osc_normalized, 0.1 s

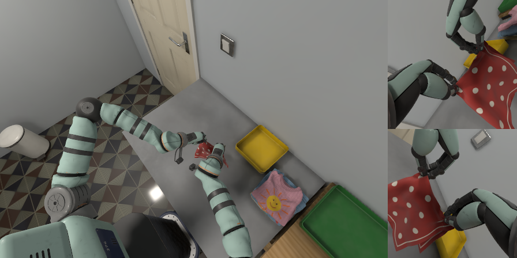R 599 80 205, 25 1 -97, 83 52 22, 0, tips 13 36 103, 19 44 105, 4 44 104. L 574 177 206, 30 -1 -95, -93 22 -29, 0, tips 13 -42 101, 18 -48 106, 3 -37 101. Base. Camera 394 -127 983, 22 43 -88, 78 -61 -11

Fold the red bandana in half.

[0.047, -0.051, 0.007, 0.011, -0.039, -0.022, 1.00, 0.000, 0.000, 0.000, 0.000, 0.000, 0.000, 0.000, 0.000, 0.000, 0.059, -0.051, 0.009, 0.005, -0.041, -0.023, 1.00, 0.000, 0.000, 0.000, 0.000, 0.000, 0.000, 0.000, 0.000, 0.000, 0.000, 0.000, 0.000]
